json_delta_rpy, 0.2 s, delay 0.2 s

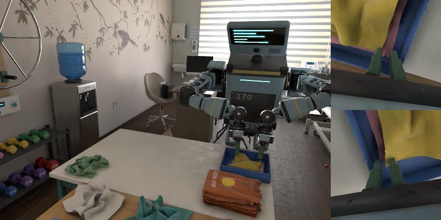R 442 -48 848, 17 5 -98, 98 -3 17, 17. L 447 68 848, 17 -5 -98, -98 1 -17, 17. Base. Camera 1672 -28 1420, -90 -32 -28, -34 94 2

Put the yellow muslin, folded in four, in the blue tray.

{"right": {"position": {"x": 0.3, "y": -2.1, "z": 25.2}, "rotation": {"roll": -0.2, "pitch": 1.4, "yaw": 0.2}}, "left": {"position": {"x": 0.5, "y": 1.7, "z": 25.3}, "rotation": {"roll": 0.2, "pitch": 1.6, "yaw": 0.0}}}
